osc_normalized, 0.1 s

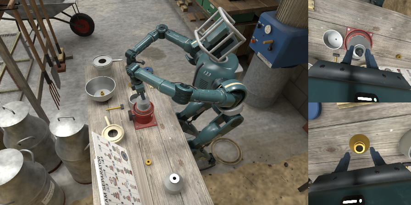R 492 -345 792, 0 0 -100, -11 99 0, 60. L 486 2 940, -21 0 -98, 0 100 0, 34. Base. Camera 654 885 1854, -18 -65 -74, -97 25 1

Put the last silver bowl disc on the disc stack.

[0.000, 0.000, 0.000, 0.000, 0.000, 0.000, -0.10, -0.002, 0.000, -0.021, 0.000, 0.000, 0.000, 0.57, 0.000, 0.000, 0.000]
